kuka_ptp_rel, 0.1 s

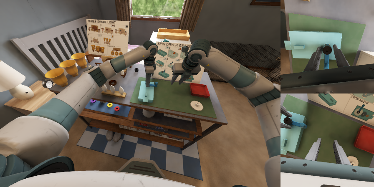R joints 74 36 -62 115 -113 103 61, 629 -166 144, 33 5 -94, 13 -99 0, 42. L joints 74 11 -66 78 -110 106 161, 675 23 74, 0 0 -100, 98 19 0, 41. Torso joints 695. Base. Camera 134 8 561, 66 9 -75, 13 -99 0

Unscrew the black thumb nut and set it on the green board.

R: PTP_REL {A1 0.00, A2 0.02, A3 0.01, A4 0.05, A5 0.01, A6 0.01, A7 0.02}
L: PTP_REL {A1 0.00, A2 0.00, A3 0.00, A4 0.05, A5 0.00, A6 0.02, A7 0.04}
L: GRIP(41.7)
